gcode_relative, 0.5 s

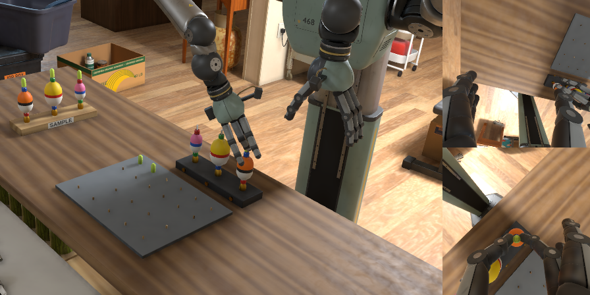R 402 -55 165, -27 42 -87, 81 59 3, 7, tips 0 -13 145, 23 82 144, 0 12 147, -23 78 145. L 527 190 346, 0 0 -100, 0 -100 0, 126, tips 0 76 145, 23 -74 147, 0 -74 147, -23 -74 147. Base. Camera 1559 603 844, -75 -47 -46, -57 82 8

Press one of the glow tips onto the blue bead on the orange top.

T1 G91 G1 X-0.3 Y-0.1 Z0.2 A0.0 B0.0 C0.0 S11.8
T1 M100 (thumb) 0.0 -15.5 4.5
T1 M100 (middle) 0.0 22.2 8.7
